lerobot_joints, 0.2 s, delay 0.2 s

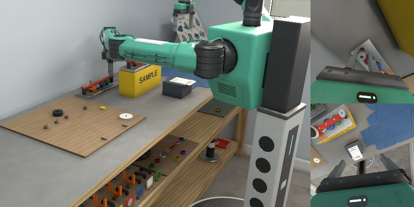R joints 121 34 -93 107 -61 97 -106, 488 -112 1185, 0 0 -100, 0 -100 0, 110. L joints 88 13 -91 49 89 -87 -88, 781 120 929, 0 -1 -100, -83 56 -1, 35. Torso joints 608. Base. Camera -630 1278 1496, 63 -68 -38, -72 -69 3
{"right_j1.pos": 120.9, "right_j2.pos": 34.3, "right_j3.pos": -92.5, "right_j4.pos": 107.0, "right_j5.pos": -61.3, "right_j6.pos": 96.7, "right_j7.pos": -106.1, "right_grip.pos": 100, "left_j1.pos": 88.1, "left_j2.pos": 13.1, "left_j3.pos": -90.7, "left_j4.pos": 48.9, "left_j5.pos": 89.5, "left_j6.pos": -87.3, "left_j7.pos": -88.1, "left_grip.pos": 32, "t1.pos": 607.5, "forward.pos": 0.0, "left.pos": 0.0, "turn_left.pos": 0.0}

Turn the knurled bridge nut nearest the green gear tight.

{"right_j1.pos": 120.9, "right_j2.pos": 34.3, "right_j3.pos": -92.5, "right_j4.pos": 107.0, "right_j5.pos": -61.3, "right_j6.pos": 96.7, "right_j7.pos": -106.1, "right_grip.pos": 100, "left_j1.pos": 88.2, "left_j2.pos": 13.0, "left_j3.pos": -90.7, "left_j4.pos": 48.8, "left_j5.pos": 89.5, "left_j6.pos": -87.4, "left_j7.pos": -88.0, "left_grip.pos": 32, "t1.pos": 607.5, "forward.pos": 0.0, "left.pos": 0.0, "turn_left.pos": 0.0}
